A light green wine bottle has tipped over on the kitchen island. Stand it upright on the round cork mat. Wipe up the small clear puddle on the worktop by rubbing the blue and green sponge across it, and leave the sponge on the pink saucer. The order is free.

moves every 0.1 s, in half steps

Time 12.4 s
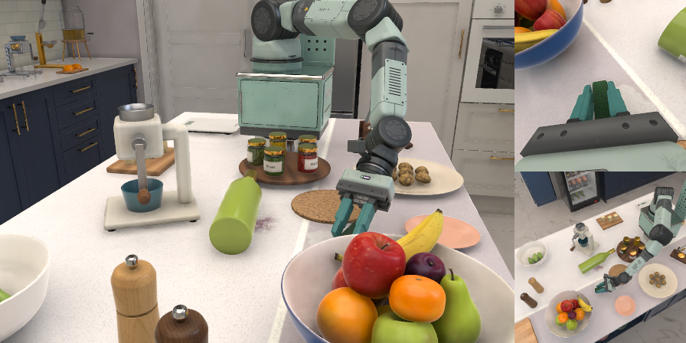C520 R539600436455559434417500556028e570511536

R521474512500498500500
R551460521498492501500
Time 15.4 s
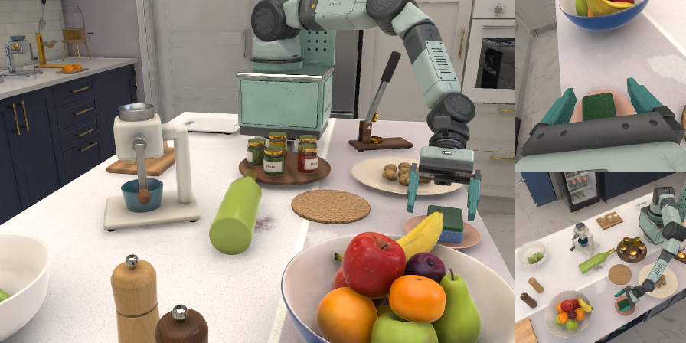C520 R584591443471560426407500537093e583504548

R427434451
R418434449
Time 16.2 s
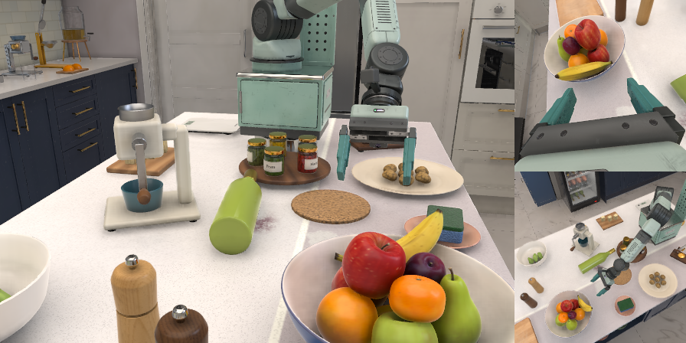C520 R544567427480566428405504530093e559481536

R398472504511478484500
R401478514509478484500
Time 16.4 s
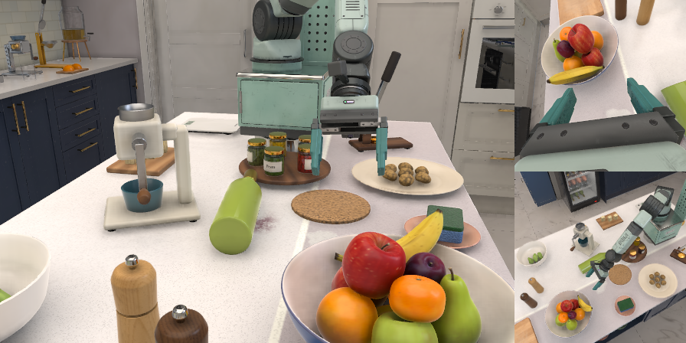C520 R537565427487569429403508524093e548474533

R398486528506478487500e417454496
R399494540501480489500e454472503
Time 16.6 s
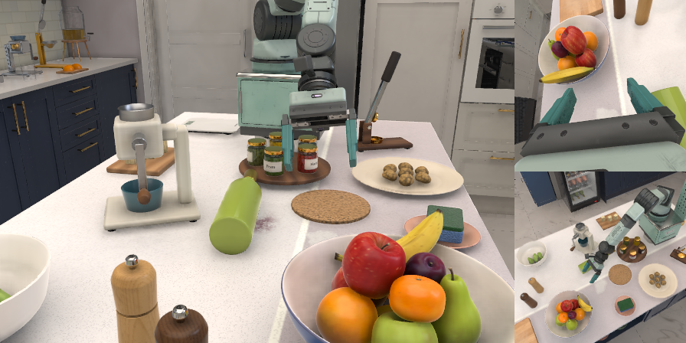C520 R524563431499571430402512515093e538469533

R403506556497486492500
R407514563
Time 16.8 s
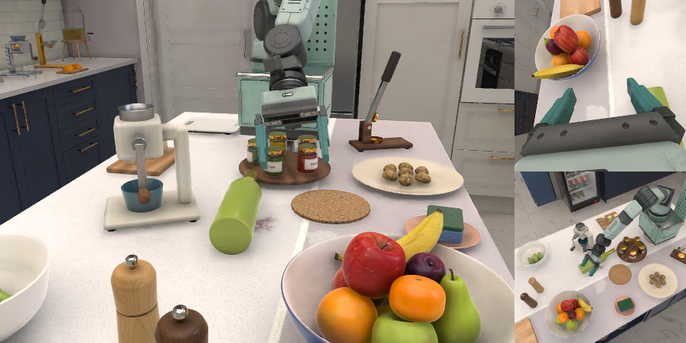C520 R516563435503571429402515511093e536467533

R413524573499498498500
R423530578
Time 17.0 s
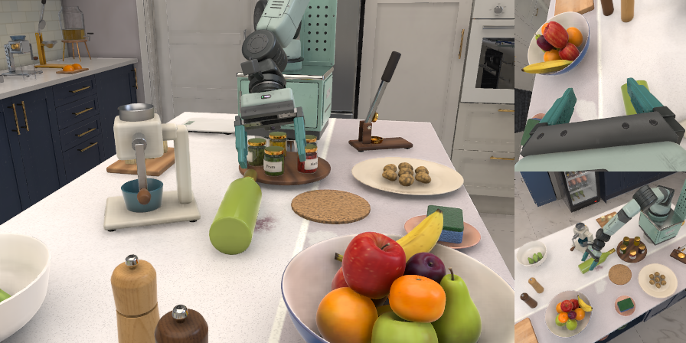C520 R505566445504570429402516510093e535466534

R428538587
R439544588
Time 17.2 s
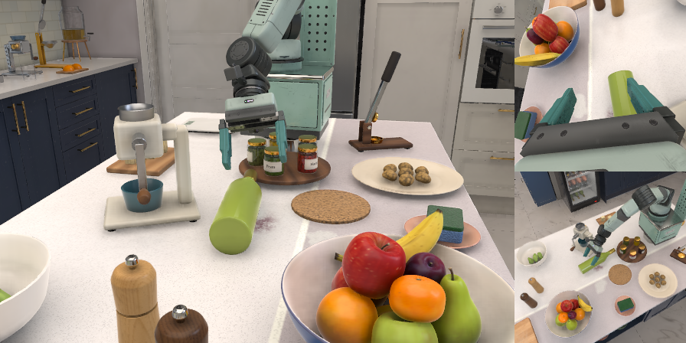C520 R498570454504570429402516510093e533467533

R446550585
R455552580e494530483
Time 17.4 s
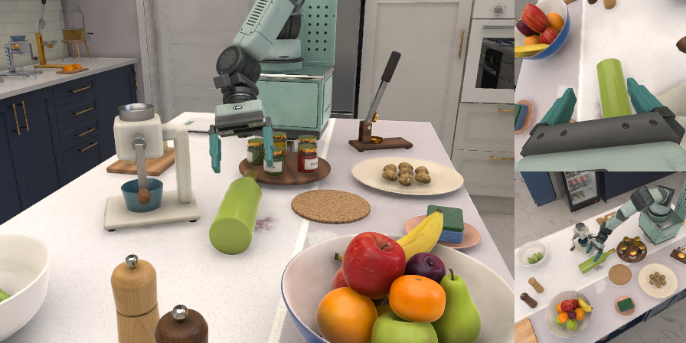C520 R492575463504570429402516510093e532468532

R472546560
R484538539
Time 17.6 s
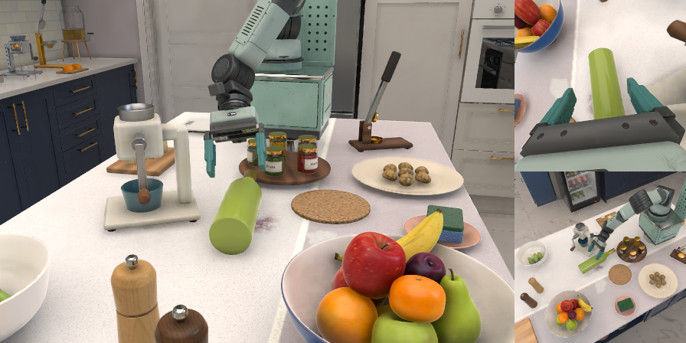C520 R490580468504570429402516510093e532472530

R493522517
hold
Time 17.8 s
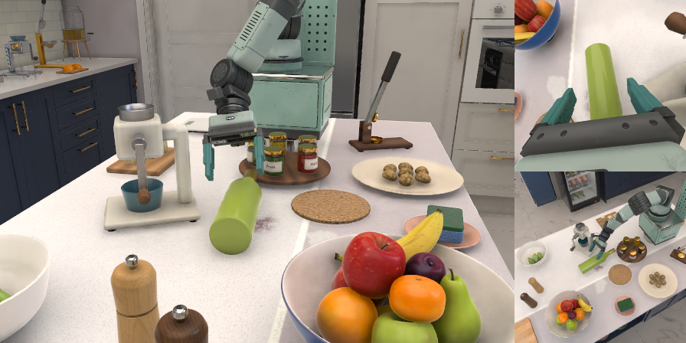C520 R489582470504570429402516510093e531474529

hold
hold
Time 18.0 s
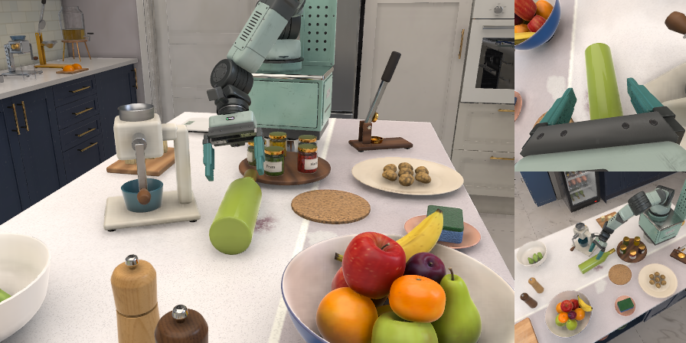C520 R489582470504570429402516510093e531474529

hold
R502514499498502501500
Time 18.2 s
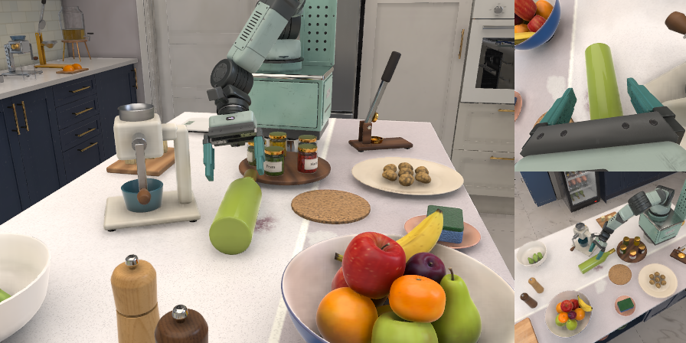C520 R489582470504570429402516510093e531474529

R506530498496502499500
R508550493
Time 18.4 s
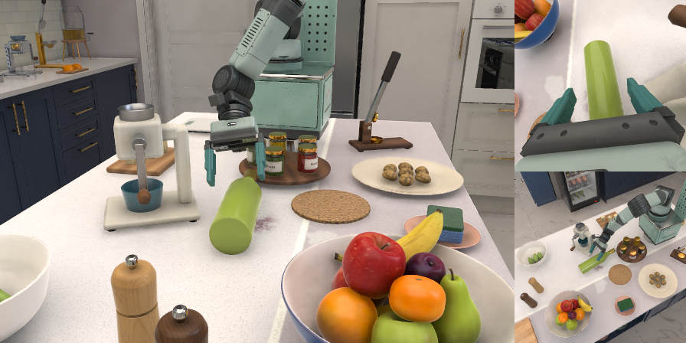C520 R490585470503569428402516511093e532477528

R509562489497500499500
R507558489
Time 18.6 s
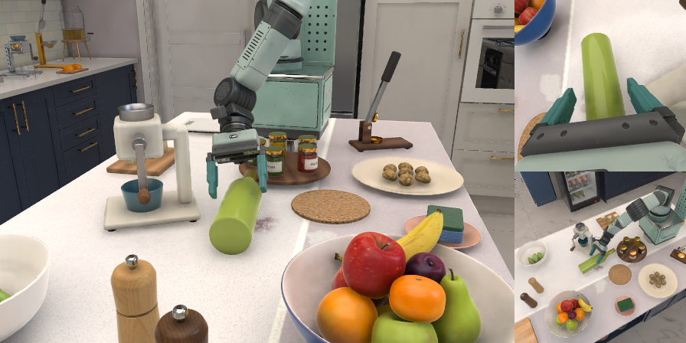C520 R491591468504569428402516511093e532483525

R506542492e508544487
R504526494
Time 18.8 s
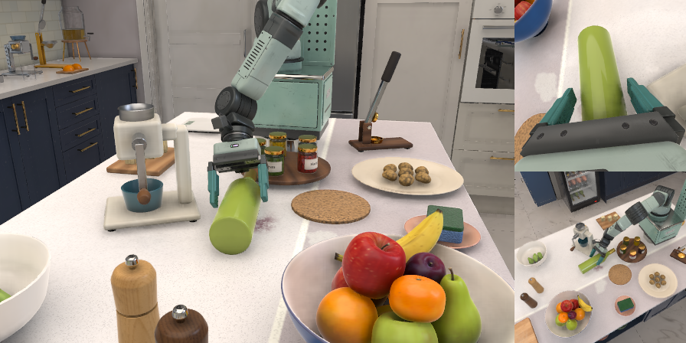C520 R491596467504569427402516511093e532487524

R503516497
hold
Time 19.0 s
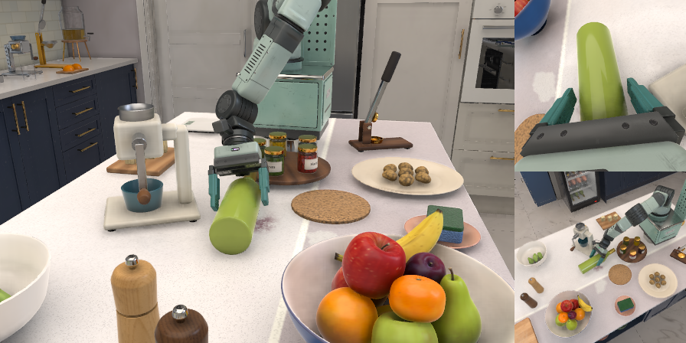C520 R491598467504569427402516511093e533489523

hold
R500500500
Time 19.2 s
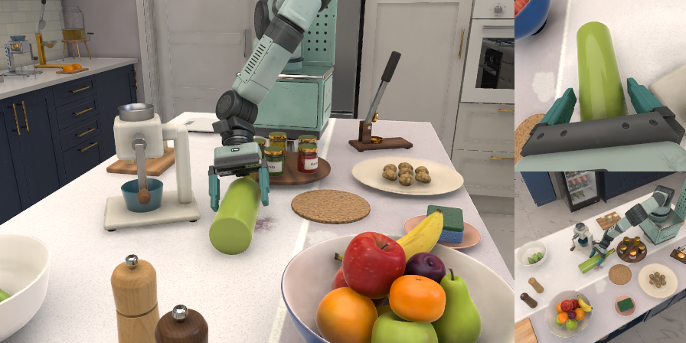C520 R491598467504569427402516511093e533490523

hold
R500500500500500500460
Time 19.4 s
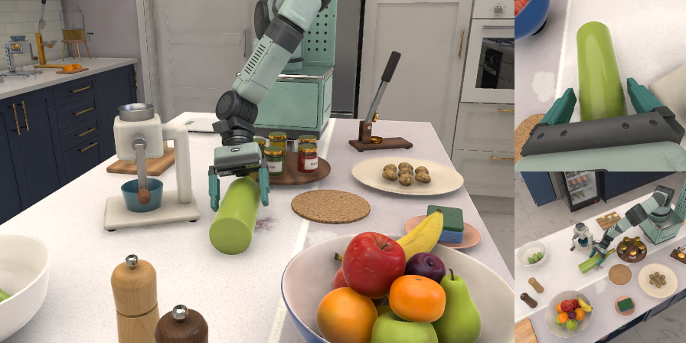C520 R491598467504569427402516511093e533490523

R500500500500500500460
R500500500500500500460
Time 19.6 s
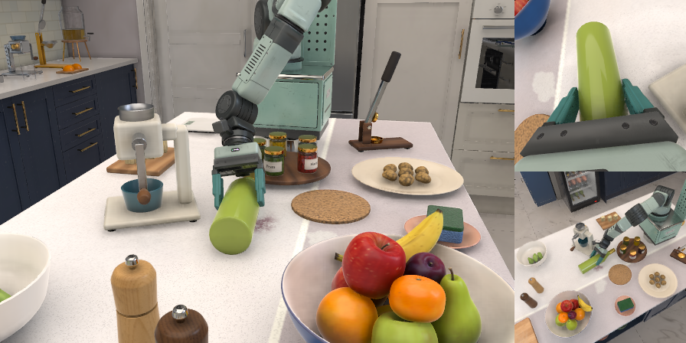C520 R491598467503569427402516511077e533490523

R500500500500500500460
R502498499500500500490
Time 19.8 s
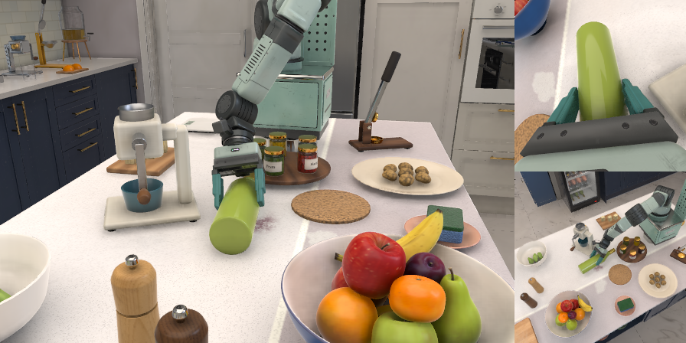C520 R491598467504569427402517511077e533490523

R503494497499502498490
R508488493498504494490
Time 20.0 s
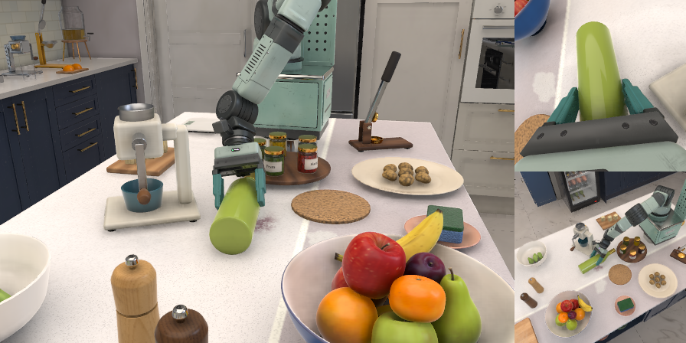C520 R492598467503569427402517511077e533489523

R519478481497510484500
R530468471493516473500
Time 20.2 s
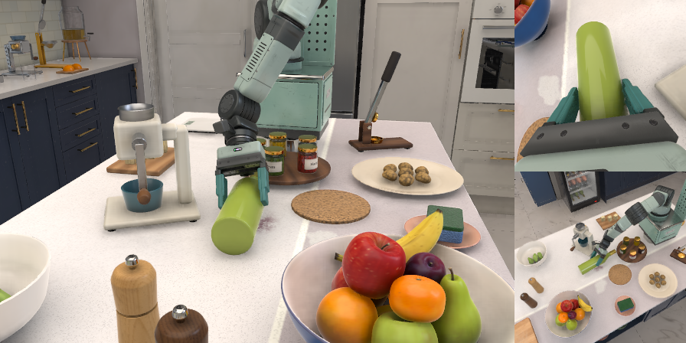C520 R494596465505568427404524516077e532488524

R539460466491524461500
R543458471493526454500
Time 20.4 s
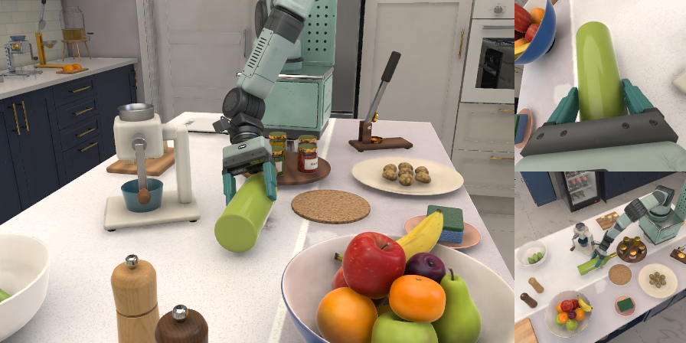C520 R499593462508566425411538525077e530484524

R546456468494526451500
R551460468496526451500
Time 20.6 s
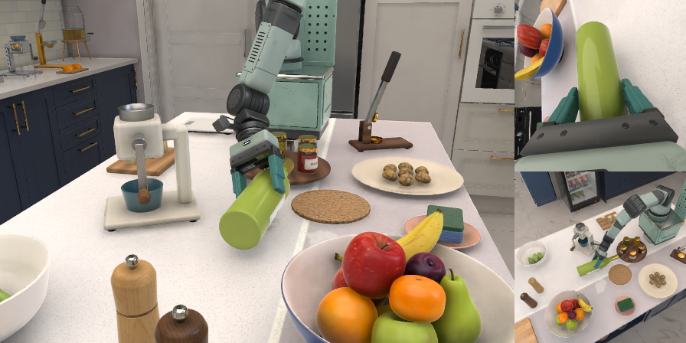C520 R503589458512564424422553533077e526480525

R556462471498526450500e480474509
R558462477500524449500
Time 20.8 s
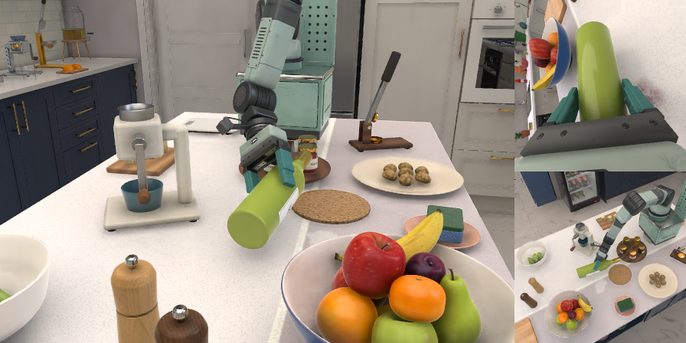C520 R509586455515562423436566540077e524477526

R558462483504524448500
R557460487504524450500
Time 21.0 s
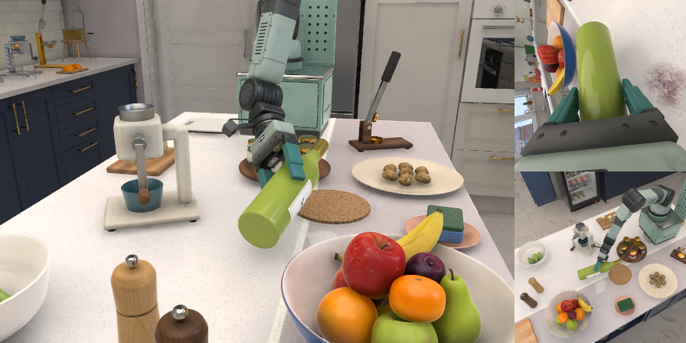C520 R515583454519561423453575547077e521474528

R557460494506524449500
R554462503509524451500
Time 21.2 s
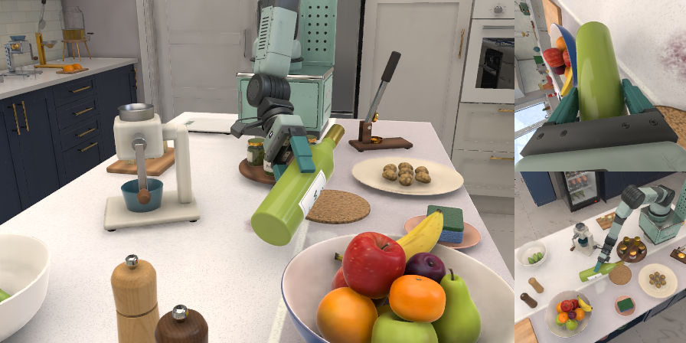C520 R521580453523560423472580554077e519471529

R548464511513524451500
R546466518514524453500
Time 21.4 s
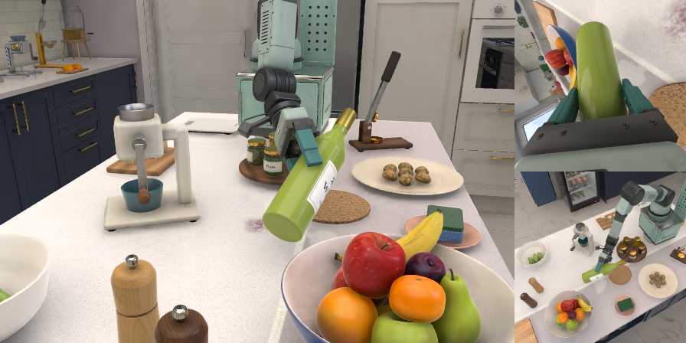C520 R525577454526560424486580558077e516467531

R545466527516524453500
R543466534518524452500
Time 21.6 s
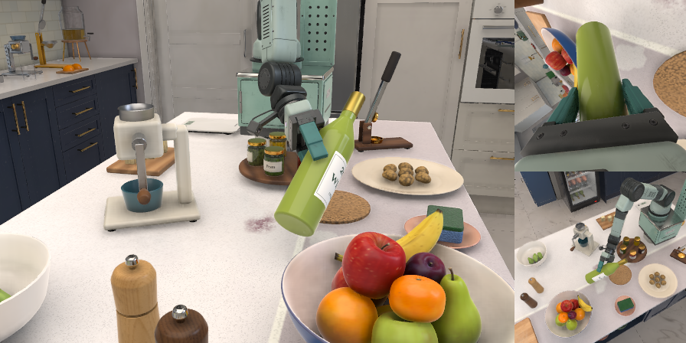C520 R531574457530561426510575566077e513464533

R537470542520524453500
R530472547521526455500
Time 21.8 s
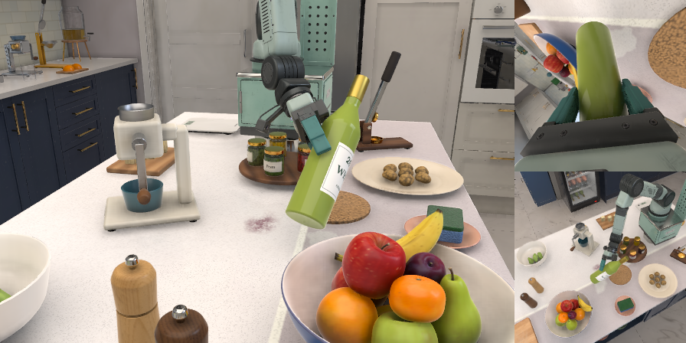C520 R535571462533562429528566570077e509461535

R526476552524526458500
R523480556527526460500
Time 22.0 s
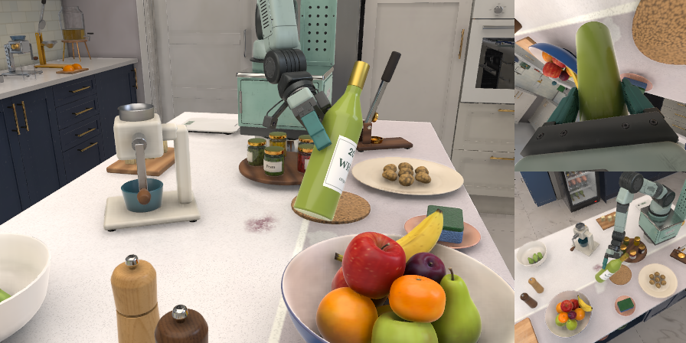C520 R537569467536564432544553572077e505458538

R520482559527526461500
R516484560528526463500
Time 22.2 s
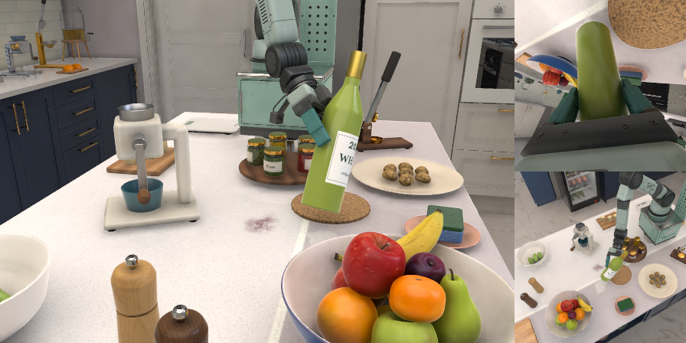C520 R539568473538566435558538572077e502455540

R512490561530528463500
R506494557531530466500
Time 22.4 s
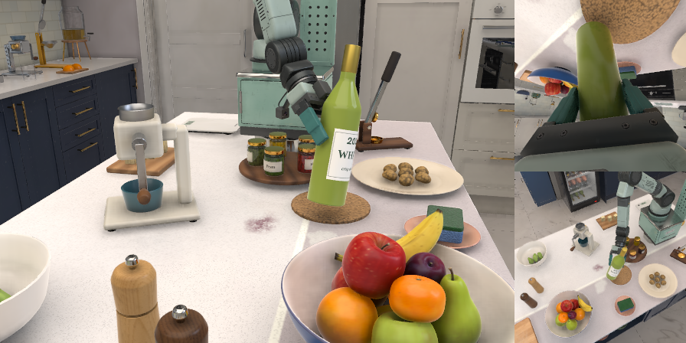C520 R540568480540568439569522569077e498454543

R504500556528528472500
R502504550524524477500
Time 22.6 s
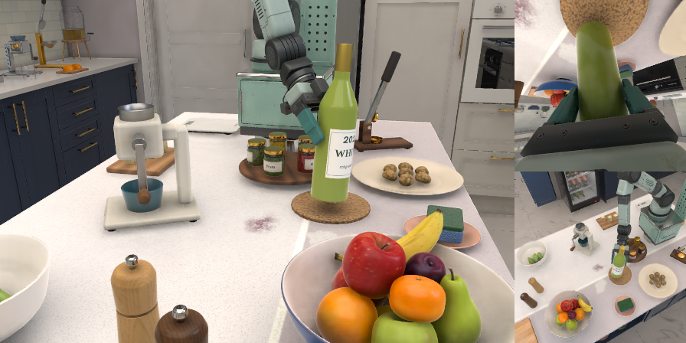C520 R541568485541571442577507563077e494453545

R501508535516516484500
R499508517
